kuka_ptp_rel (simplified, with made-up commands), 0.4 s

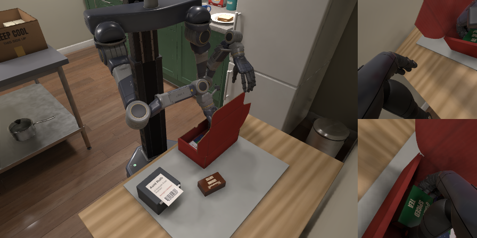R joints -2 60 -89 91 24 -82 78, 416 123 844, 0 0 -100, 96 28 0, 70, tips 15 4 125, 21 89 125, 4 90 126, -13 89 122, -28 87 109. L joints 97 18 -39 138 58 -112 -24, 305 325 978, 14 -3 -99, -98 16 -15, 96, tips 15 13 123, 21 -105 125, 4 -106 125, -13 -106 122, -28 -105 102. Torso joints 568. Base. Camera 1039 -422 1618, -67 36 -65, 49 87 -1

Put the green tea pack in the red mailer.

R: PTP_REL {A1 0.12, A2 -0.70, A3 -0.48, A4 -0.64, A5 -0.72, A6 0.85, A7 0.09}
R: GRIP(55.3)
